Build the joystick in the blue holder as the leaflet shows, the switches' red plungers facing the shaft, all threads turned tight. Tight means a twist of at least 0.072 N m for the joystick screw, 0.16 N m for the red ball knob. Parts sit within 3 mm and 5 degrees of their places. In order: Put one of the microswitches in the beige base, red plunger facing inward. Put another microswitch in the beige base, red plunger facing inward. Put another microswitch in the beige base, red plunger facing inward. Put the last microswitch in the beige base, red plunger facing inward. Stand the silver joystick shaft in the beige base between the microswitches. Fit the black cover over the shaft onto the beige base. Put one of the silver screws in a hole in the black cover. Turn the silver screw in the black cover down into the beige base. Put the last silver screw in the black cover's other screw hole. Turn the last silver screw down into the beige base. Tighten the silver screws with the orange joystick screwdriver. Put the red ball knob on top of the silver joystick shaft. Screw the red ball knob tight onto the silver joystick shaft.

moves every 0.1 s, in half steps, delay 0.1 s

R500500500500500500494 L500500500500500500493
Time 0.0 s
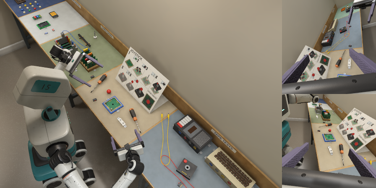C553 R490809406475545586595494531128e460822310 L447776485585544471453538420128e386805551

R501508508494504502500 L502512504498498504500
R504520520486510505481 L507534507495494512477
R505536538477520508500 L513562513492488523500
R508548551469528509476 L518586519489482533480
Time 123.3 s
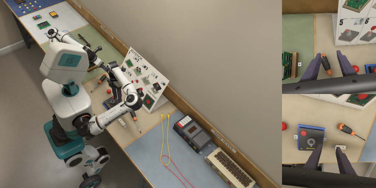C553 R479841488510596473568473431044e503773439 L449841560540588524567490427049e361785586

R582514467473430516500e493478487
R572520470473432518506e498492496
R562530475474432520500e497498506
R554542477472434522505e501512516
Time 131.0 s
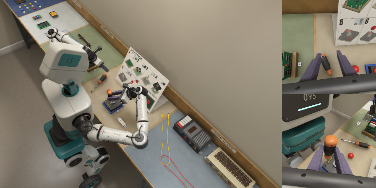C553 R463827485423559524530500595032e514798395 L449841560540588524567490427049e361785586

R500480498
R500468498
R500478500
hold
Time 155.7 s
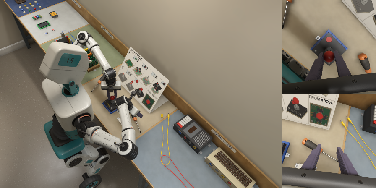C553 R513841462539588526568492427049e497778370 L466851498500600500600500492033e421764555

L500502500500608500500
L500502500500608500500
L500502500500608500500
L500502500500608500500
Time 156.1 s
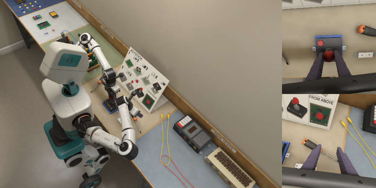C553 R513841462539588526568492427049e497778370 L466851498500600500563500422033e424771559

L500502500500608502500
L500502500500608502500
L500502500500608500500
L500502502498608500500e503522508
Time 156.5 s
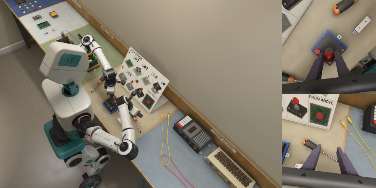C553 R513841462539588526568492427049e497778370 L466851498500600500477500403033e426779562

L500502502498608500500
L500502500500608500500
L500502500500608500500
L500502500500608500500
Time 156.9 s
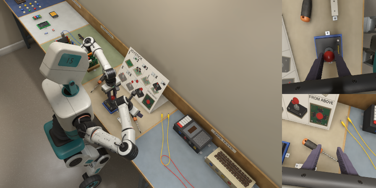C553 R513841462539588526568492427049e497778370 L466851498500600500413500450033e427784563

L500502500500608500500
L498502500500608500500
L500502500500608500500e506516499
L500502500500608500500
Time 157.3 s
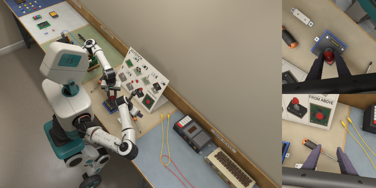C553 R513841462539588526568492427049e497778370 L466851498500600500402500519033e428788563

L500502500500608500500
L500502500502608500500
L500502500502608500500
L500502500500608500500
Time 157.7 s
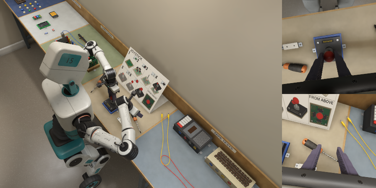C553 R513841462539588526568492427049e497778370 L466851498500600500455500589033e430793563

L500502500500608500500
L500502500500608500500e502510500
L500502500500608500500
L500502500500602500510
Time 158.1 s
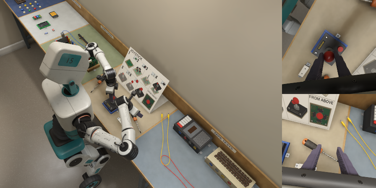C553 R513841462539588526568492427049e497778370 L466851498500600500534500594033e430796564

L500502500500568500509
L500502500502532500500
hold
L500502502500494500500
